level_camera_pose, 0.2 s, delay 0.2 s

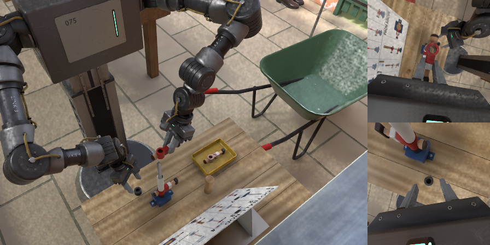R -174 1093 588, 31 94 -12, -35 0 -94, 55. L -33 855 599, -30 93 -22, -61 -1 79, 19. Base. Camera 1169, 2 77 64, 100 -2 0
R457773397531594488465500406055 L492714400470593478439499579019 B500500500

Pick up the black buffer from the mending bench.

R455775399527596488457500410055 L491714396470593478441499581000
